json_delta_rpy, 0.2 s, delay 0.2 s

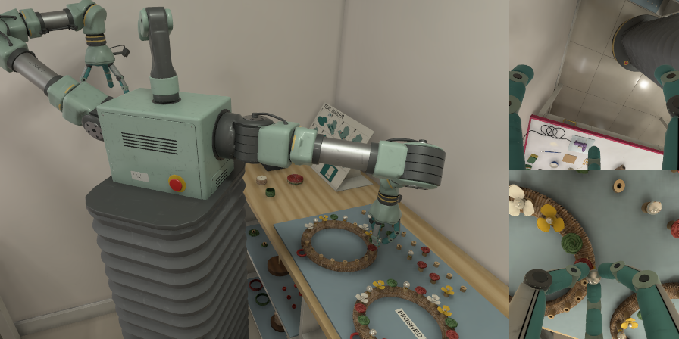R 285 -552 912, 0 0 -100, -79 -61 0, 14, tips 0 -15 146, 12 7 146, -14 7 146. L 264 398 1318, 0 0 -100, 0 -100 0, 142, tips 0 82 147, 71 -41 147, -71 -41 147. Base. Camera -695 -488 1657, 83 30 -48, 34 -94 -1

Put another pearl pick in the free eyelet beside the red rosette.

{"right": {"position": {"x": -7.6, "y": 6.8, "z": -1.5}, "rotation": {"roll": 0.4, "pitch": 0.3, "yaw": 0.0}, "grip": 0.00}}
